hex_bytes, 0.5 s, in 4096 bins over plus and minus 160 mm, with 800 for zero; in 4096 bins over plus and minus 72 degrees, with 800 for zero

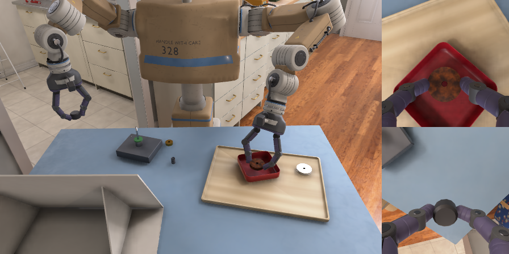R -380 458 768, 0 100 0, -84 0 -55, 22, tips 0 -20 145, 0 19 146. L 166 570 642, -30 86 -42, -81 0 58, 34, tips 0 25 145, 0 -26 146. Base. Camera 609, -3 56 83, 100 5 0

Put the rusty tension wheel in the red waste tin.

800800800800800800F168008008008008008007C180886D800800800D8B80086082780076E849800800800
